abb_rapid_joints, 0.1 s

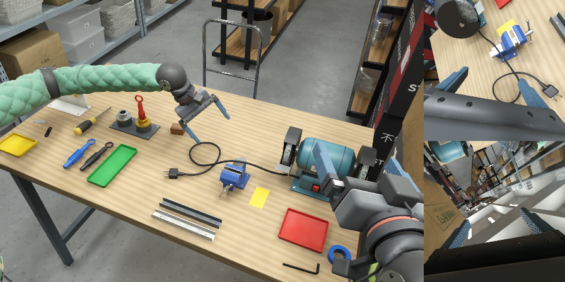R joints 47 30 0 110 -89 73 -3, 784 -258 485, 45 89 -7, -85 46 26, 110. L joints 59 57 -53 114 -110 72 -42, 796 256 165, 45 -34 -82, -88 -4 -47, 110. Torso joints 673. Camera 437 -477 833, 33 67 -66, 90 -44 0
T_ROB_R: MoveAbsJ [47.1,30.3,-0.2,110.4,-88.8,73.3,-2.9], vmax, fine, tool0;
T_ROB_R: g_MoveTo 110.0;
T_ROB_L: MoveAbsJ [59.1,56.7,-53.4,114.4,-109.9,71.7,-41.7], vmax, fine, tool0;
T_ROB_L: g_MoveTo 110.0;
Set_torso [673.3];

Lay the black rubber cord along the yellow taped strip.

T_ROB_L: MoveAbsJ [64.2,55.3,-60.2,113.3,-110.0,74.5,-45.9], vmax, fine, tool0;
